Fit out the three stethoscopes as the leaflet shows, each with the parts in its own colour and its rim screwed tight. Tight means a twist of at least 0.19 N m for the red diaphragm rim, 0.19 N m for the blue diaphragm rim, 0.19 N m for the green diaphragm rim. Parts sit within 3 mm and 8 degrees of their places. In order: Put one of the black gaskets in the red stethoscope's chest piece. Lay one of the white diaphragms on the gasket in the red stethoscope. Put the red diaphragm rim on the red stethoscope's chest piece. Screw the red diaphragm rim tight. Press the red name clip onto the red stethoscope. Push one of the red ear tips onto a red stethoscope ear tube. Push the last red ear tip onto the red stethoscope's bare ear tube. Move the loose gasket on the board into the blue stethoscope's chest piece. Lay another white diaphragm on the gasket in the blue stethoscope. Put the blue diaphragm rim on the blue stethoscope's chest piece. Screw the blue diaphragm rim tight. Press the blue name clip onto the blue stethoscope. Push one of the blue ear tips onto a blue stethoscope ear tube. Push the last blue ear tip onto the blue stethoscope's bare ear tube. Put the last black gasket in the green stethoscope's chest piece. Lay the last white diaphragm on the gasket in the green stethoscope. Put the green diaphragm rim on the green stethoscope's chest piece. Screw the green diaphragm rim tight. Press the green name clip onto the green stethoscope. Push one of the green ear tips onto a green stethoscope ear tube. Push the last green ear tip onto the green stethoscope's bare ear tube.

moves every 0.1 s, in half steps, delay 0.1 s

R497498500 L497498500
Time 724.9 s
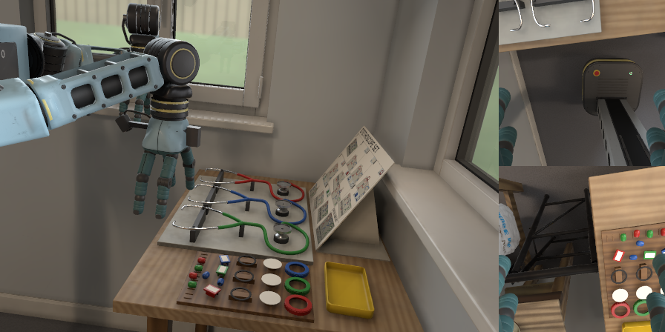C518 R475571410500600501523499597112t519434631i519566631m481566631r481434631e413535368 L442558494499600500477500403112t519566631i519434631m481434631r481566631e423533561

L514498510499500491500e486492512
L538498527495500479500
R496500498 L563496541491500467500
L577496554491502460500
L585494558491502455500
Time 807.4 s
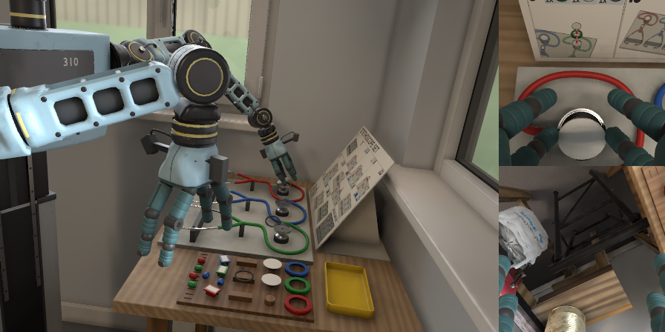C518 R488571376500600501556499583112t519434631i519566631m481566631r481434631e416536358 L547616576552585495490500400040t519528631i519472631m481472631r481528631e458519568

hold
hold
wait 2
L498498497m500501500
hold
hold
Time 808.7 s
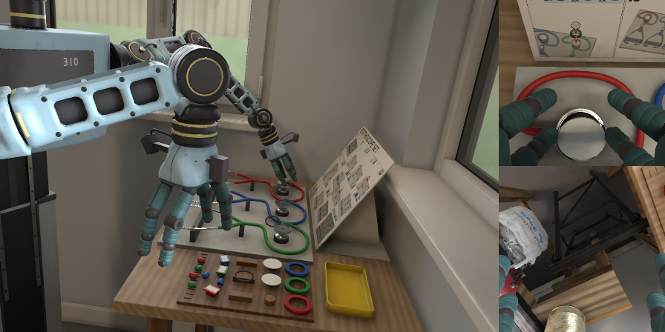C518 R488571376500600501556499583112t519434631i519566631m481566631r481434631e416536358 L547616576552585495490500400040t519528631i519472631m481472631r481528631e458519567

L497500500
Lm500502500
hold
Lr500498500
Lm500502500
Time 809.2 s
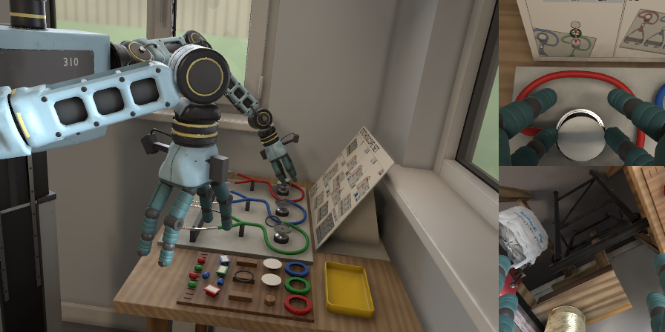C518 R488571376500600501556499583112t519434631i519566631m481566631r481434631e416536358 L547617576552585495490500400040t519528631i519472631m481472631r481528631e458519567

hold
hold
L498498501
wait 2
L498498501
hold
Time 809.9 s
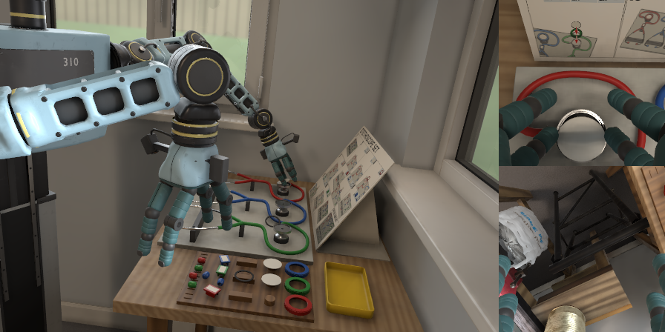C518 R488571376500600501556499583112t519434631i519566631m481566631r481434631e416536358 L547617576552585495490500400040t519528631i519472631m481472631r481528631e458520567

Lr500499500
hold
hold
hold
Lt500507500i500493500m500494500r500507500
Lm500492499r500508500
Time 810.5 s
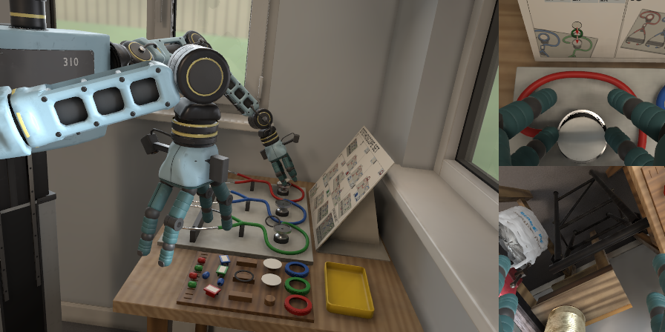C518 R488571376500600501556499583112t519434631i519566631m481566631r481434631e416536358 L547617576552585495490500400040t519528631i519472631m481472631r481528631e458520567

Lr500508500
Lm500496500r500504500
Lr500501500
Li500499500
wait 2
L497480492502494506500t500501500i500498500m500499500r500501500
L495462482501488512500
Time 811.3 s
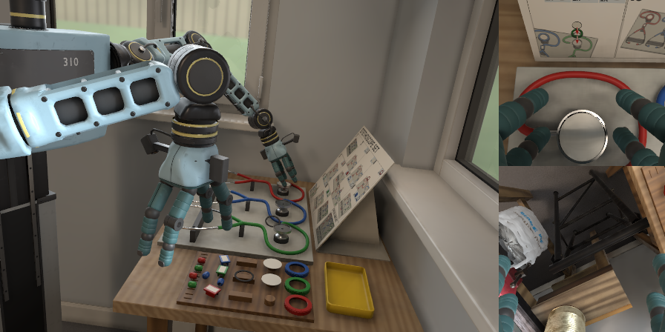C518 R488571376500600501556499583112t519434631i519566631m481566631r481434631e416536358 L547617576552585495490500400054t519535631i519465631m481464631r481536631e458520567

L493448456499480520500
L492446425499472523500t500501500
L493460395496466522500e531444468
L493476375495462521500
L492490366493458517500
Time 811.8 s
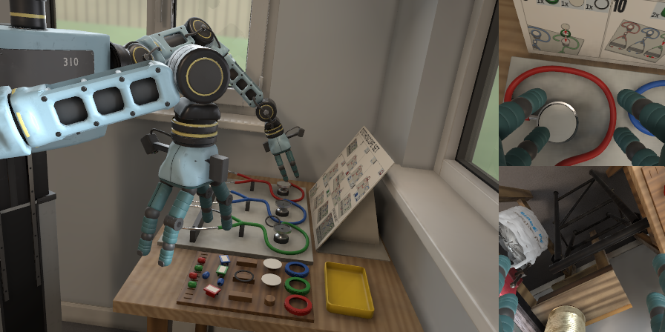C518 R488571376500600501556499583112t519434631i519566631m481566631r481434631e416536358 L546609567542591501504499400057t519536631i519464631m481464631r481536631e462509563

L491496365493456515500
L490498363493456515500
L489498359493456515500
L489496359491458516500
L492494359491458516500
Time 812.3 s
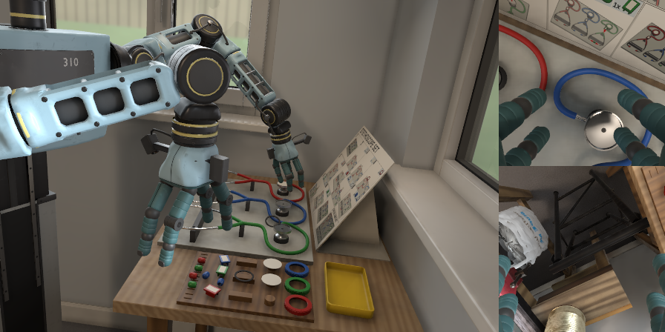C518 R488571376500600501556499583112t519434631i519566631m481566631r481434631e416536358 L544609541530595507532497405057t519537631i519464631m481464631r481536631e469509559

L491494362491456516500
L488494364493456515500e532678483
L486494365493456515500
L487494360493456515500
L488498354492458513500
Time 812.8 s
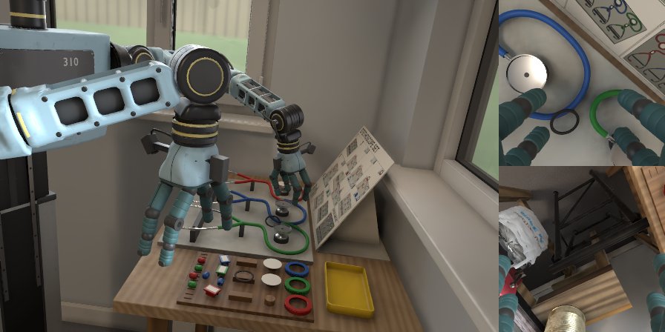C518 R489571377500600501556499583112t519434631i519566631m481566631r481434631e416535358 L542608514517598509558498419057t519537631i519463631m481464631r481536631e475534558

L489502352492460510500
L492506352493462507500
L494512355493462505500
L498514357492462503500
L499514359492462503500
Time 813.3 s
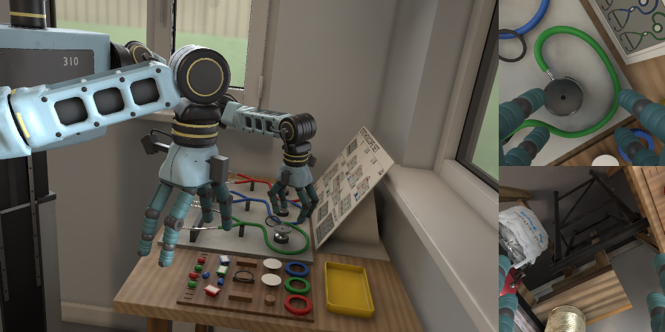C518 R488571376500600501556499583112t519434631i519566631m481566631r481434631e416535358 L540609487507599508579499438057t519537631i519463631m481464631r481536631e483559538

L500514361492462503500
L500514361494462502500
L500514361493462500500
L498512362493462500500
L498514362491462501500
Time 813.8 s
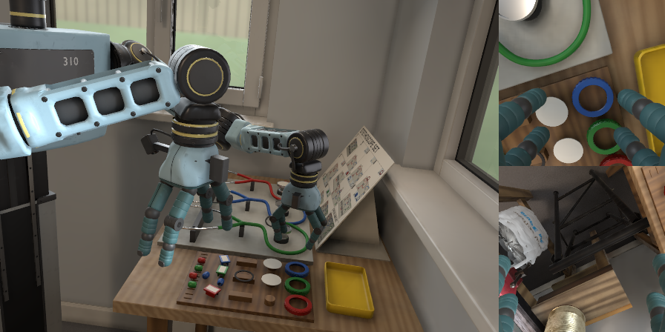C518 R488571376500600501556499583112t519434631i519566631m481566631r481434631e416535358 L540613459503600505592499461057t519537631i519463631m481464631r481536631e488565514

L498518362491464501500
L497534370493468500500
L496548383494472499500
L496556410496480498500
L498552438496486498500
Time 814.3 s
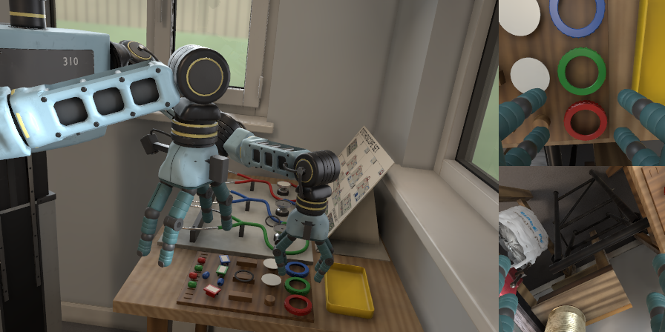C518 R488571376500600501556499583112t519434631i519566631m481566631r481434631e416535358 L540618433500600501599500484057t519537631i519463631m481464631r481536631e489563490

L499538464
hold
hold
hold
hold
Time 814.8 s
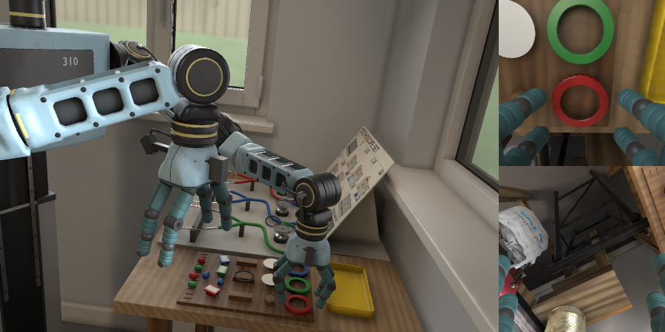C518 R488571376500600501556499583112t519434631i519566631m481566631r481434631e416535358 L540625425500600500599500490057t519537631i519463631m481464631r481536631e487560480

hold
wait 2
L496498505
L497498507
hold
hold
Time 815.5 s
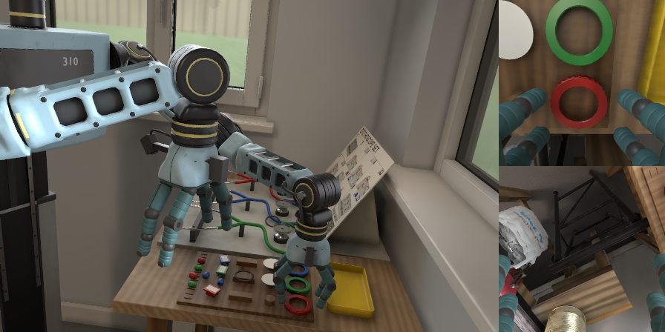C518 R488571376500600501556499583112t519434631i519566631m481566631r481434631e416535358 L540625425501600499599499490057t519537631i519463631m481464631r481536631e487561481

hold
hold
L492508503
L491516504
L492520506
L493520505
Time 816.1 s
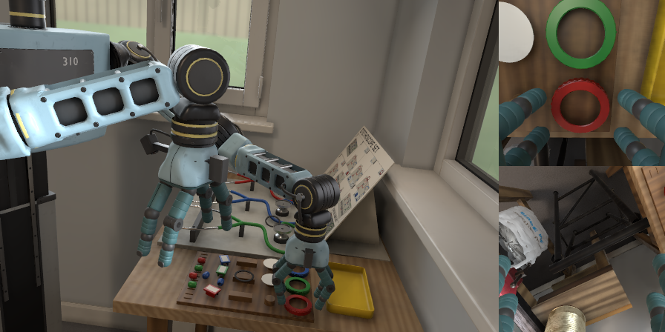C518 R488571376500600501556499583112t519434631i519566631m481566631r481434631e416535358 L540627425501600499599499490057t519537631i519463631m481464631r481536631e486561481

L495516503
hold
L497506502
hold
hold
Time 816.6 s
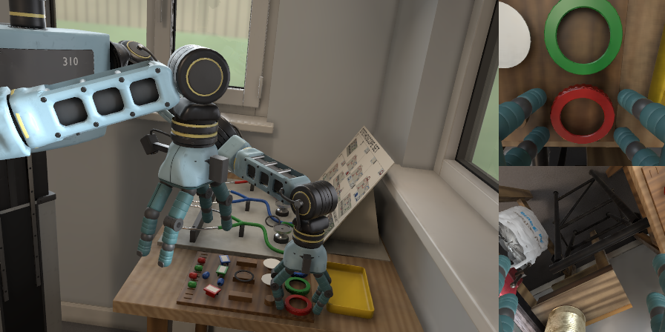C518 R488571376500600501556499583112t519434631i519566631m481566631r481434631e416535358 L539630426501600499599499490057t519537631i519463631m481464631r481536631e486562481

hold
hold
L496498501
L497498500
hold
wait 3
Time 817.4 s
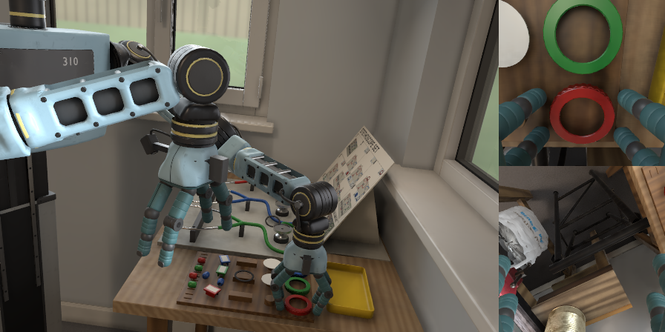C518 R488571376500600501556499583112t519434631i519566631m481566631r481434631e416535358 L539630425501600499599499490057t519537631i519463631m481464631r481536631e486562480

Lt500495500i500505500m500505500r500495500
hold
Lt500495500i500505500m500505500r500495500
Lt500495500i500505500m500505500r500495500
Lt500495500i500505500m500505500r500495500
Lt500498500i500503500
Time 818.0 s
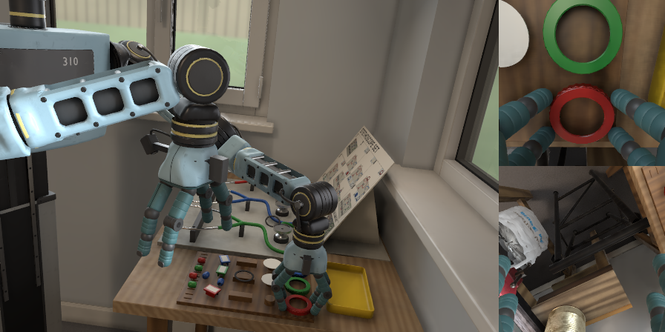C518 R488571376500600501556499583112t519434631i519566631m481566631r481434631e416535358 L539630425501600499599499490045t519530631i519469631m481469631r481531631e486562480

Lt500495499i500508498m500508498r500492498
Li500509498m500509498r500492498
Lt500494499i500509498m500509498r500491498
hold
Li500508499
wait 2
L497496502
L497494502
L497490502
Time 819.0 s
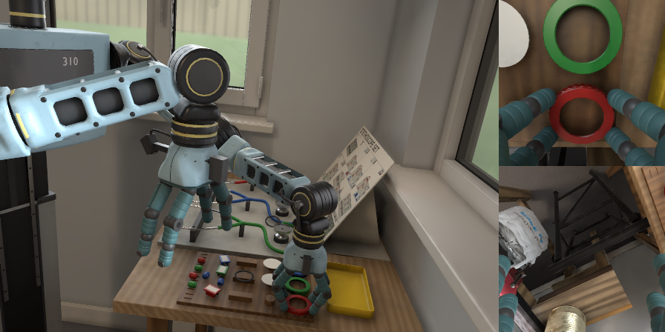C518 R488571376500600501556499583112t519434631i519566631m481566631r481434631e416535358 L539630425501600499599499490041t519528631i519471631m481472631r481528631e486562480

L497488502
L497484502
L497484502
hold
L496492501
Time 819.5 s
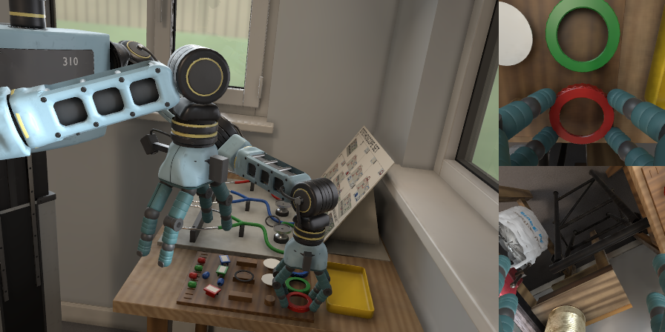C518 R488571376500600501556499583112t519434631i519566631m481566631r481434631e416535358 L539628426501600499600499490041t519528631i519471631m481472631r481528631e486562481

hold
hold
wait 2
L498496501
L498494501
L498492501
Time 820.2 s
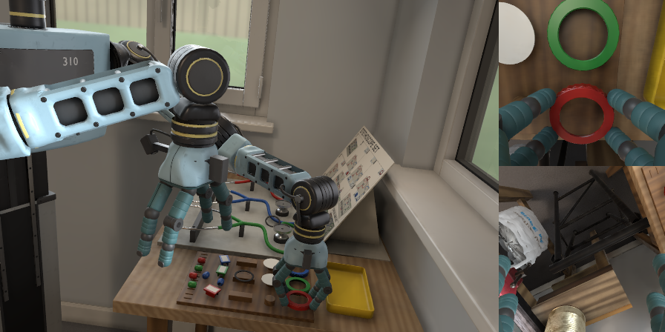C518 R488571376500600501556499583112t519434631i519566631m481566631r481434631e416535358 L539627426501600499599499490040t519528631i519471631m481472631r481528631e486562481

L497492502
L497492502
L495492503
L497490502
L497492502
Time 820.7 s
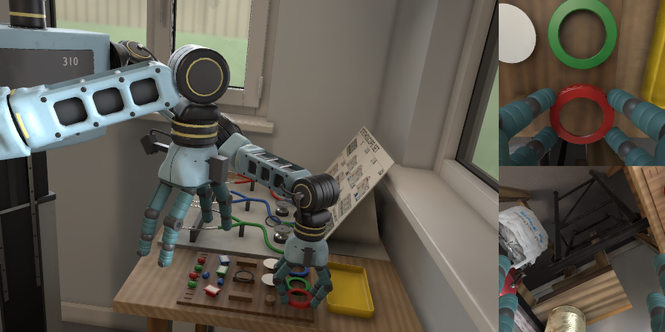C518 R488571376500600501556499583112t519434631i519566631m481566631r481434631e416535358 L539626426501600499599499490040t519528631i519471631m481472631r481528631e487562482

hold
hold
hold
L496482512500490500500
L496466522500480500500e503508518
L498444536500468500500
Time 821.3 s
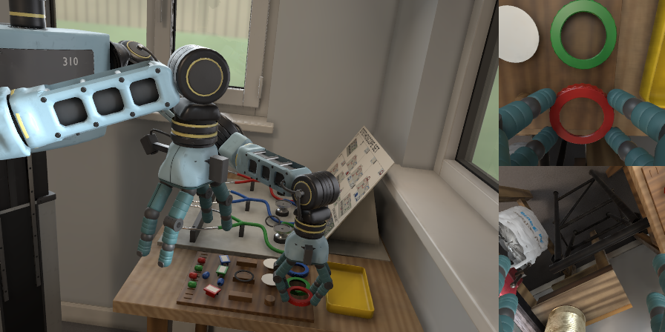C518 R488571376500600501556499583112t519434631i519566631m481566631r481434631e416535358 L539624426501600499600499492040t519528631i519471631m481472631r481528631e487562482

L499432547500458500500e516502550
L498436560501452502500
L497448568501448502500
L496468578501448502500e512504572
L495482584501448502500
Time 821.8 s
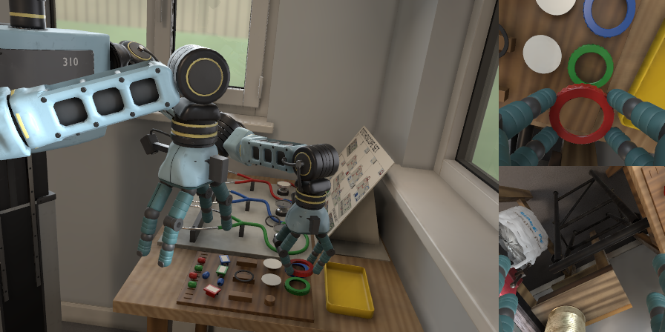C518 R488571376500600501556499583112t519434631i519566631m481566631r481434631e416535358 L539613436501600499598499521040t519528631i519472631m481472631r481528631e489564493

L496490588501448502500
L494492589501448502500
L495494591501446502500
L495492591501446502500
L497492593501446502500
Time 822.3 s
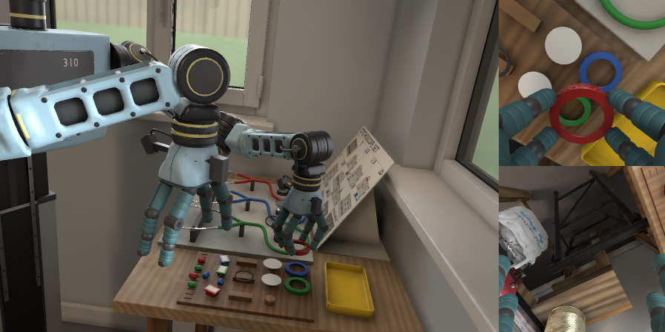C518 R488571376500600501556499583112t519434631i519566631m481566631r481434631e416536358 L539611453501600500584499554040t519528631i519472631m481472631r481528631e489566509

L498490592501448502500
L497490590500448500500
L497490590500448500500
L497492590500448500500e485482569
L496492588501448502500
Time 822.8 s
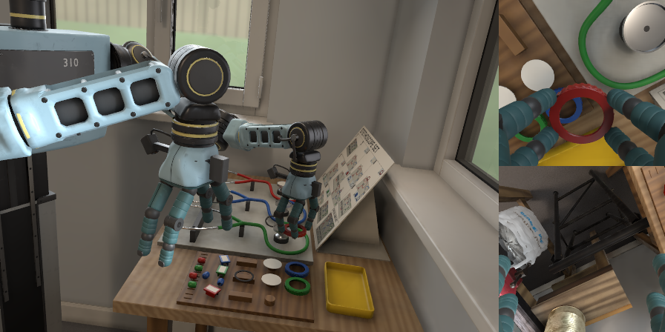C518 R488571376500600501556499583112t519434631i519566631m481566631r481434631e416536358 L539610471501600500560500580040t519528631i519472631m481472631r481528631e485567523

L495492591501448502500
L495494594501448502500
L497496597500448500500
L497498597500448500500
L498498599500448500500
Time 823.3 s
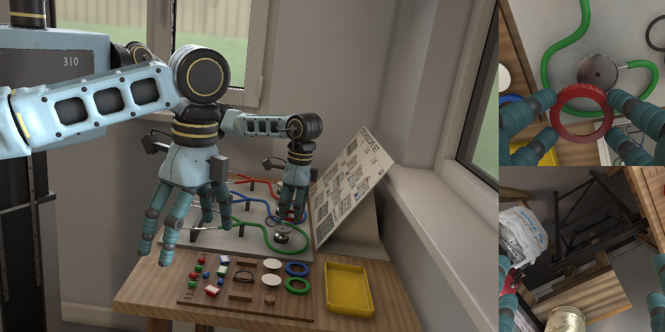C518 R488571376500600501556499583112t519434631i519566631m481566631r481434631e416535358 L539609489500600500528500596040t519528631i519472631m481472631r481528631e481563536

L496498598503446500500
L497498597503446500500
L496498596503446500500
L497500597500448500500
L497500597500448500500
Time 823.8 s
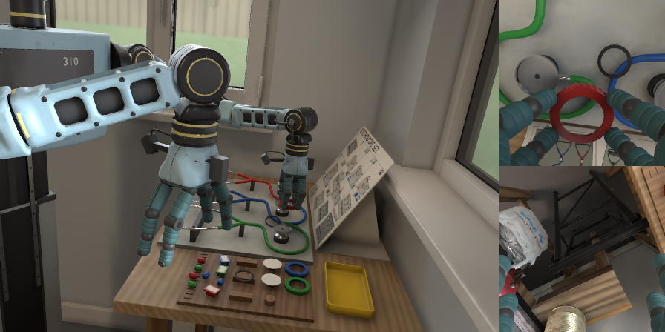C518 R488571376500600501556499583112t519434631i519566631m481566631r481434631e416535358 L539609508500600500492500600039t519527631i519472631m481472631r481528631e475559548

L497500597500448500500
L496498598503448500500
L497498597503448500500
L498496599503448500500
L500498598502448499500
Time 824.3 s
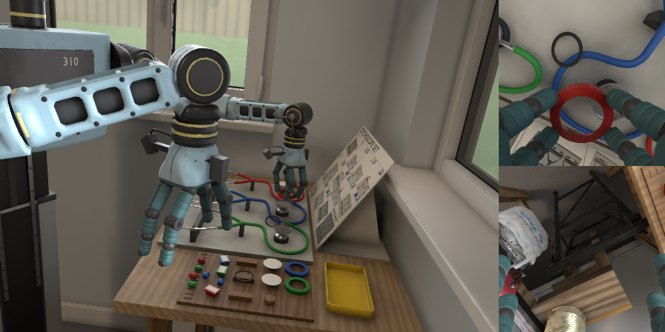C518 R488571376500600501556499583112t519434631i519566631m481566631r481434631e416535358 L539609528500600500458500591038t519527631i519473631m481472631r481527631e469555556

L498500599502448499500
L498504599502448499500
L498506599503448500500r500494499
L500506598501448502500m500506499
L503504598503446500500t500497499
